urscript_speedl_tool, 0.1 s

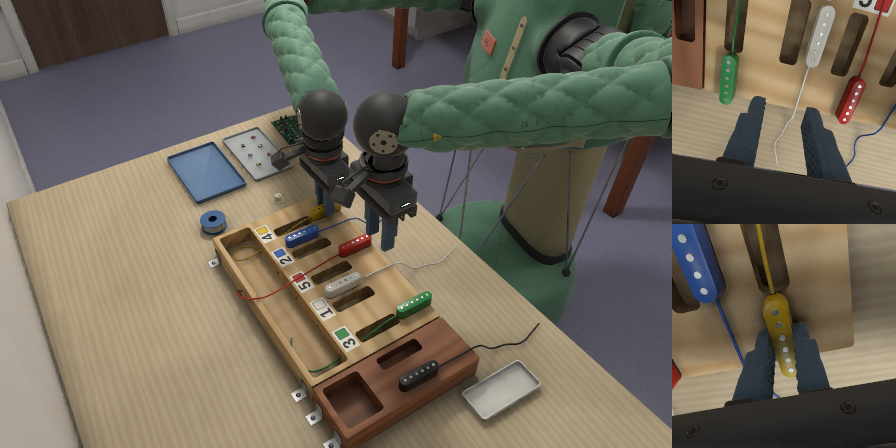R -34 758 856, 0 100 0, -53 0 85, 17. L 59 648 659, 0 100 0, -53 0 85, 32. Camera 1623, -1 69 73, 100 2 0

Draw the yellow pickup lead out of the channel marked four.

speedl(in_tool([-0.060, -0.001, -0.102, 0.00, 0.00, 0.00]), a=5) # right
rq_move(255) # right
speedl(in_tool([0.003, 0.000, 0.003, 0.00, 0.00, 0.00]), a=5) # left
rq_move(182) # left
